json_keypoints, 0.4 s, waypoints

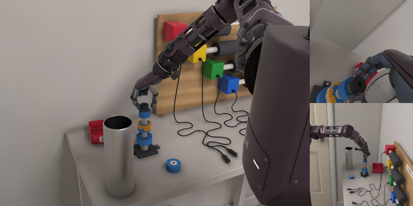R 317 -521 186, -1 0 -100, 100 7 -1, 33, tips 13 16 105, 20 62 106, 5 62 105, -8 34 54, -18 33 48. Base. Camera 255 379 642, 3 -89 -45, -100 -4 2
{"arm": {"points": [317.3, -520.9, 305.9, 290.1, -522.8, 186.1, 343.0, -519.0, 185.7], "thumb": [12.9, 16.4, 104.5], "index": [20.1, 62.0, 105.5], "middle": [4.9, 62.0, 105.2], "ring": [-8.2, 33.8, 53.5], "little": [-18.2, 32.8, 48.2]}, "base": [0.0, 0.0, 0.000]}

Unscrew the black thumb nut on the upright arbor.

{"arm": {"points": [319.5, -522.2, 306.4, 300.0, -504.9, 186.4, 339.9, -538.7, 186.4], "thumb": [12.7, 17.2, 104.5], "index": [20.0, 61.7, 105.5], "middle": [4.9, 61.8, 105.1], "ring": [-8.3, 34.2, 54.8], "little": [-17.8, 32.6, 49.2]}, "base": [0.0, 0.2, 0.000]}
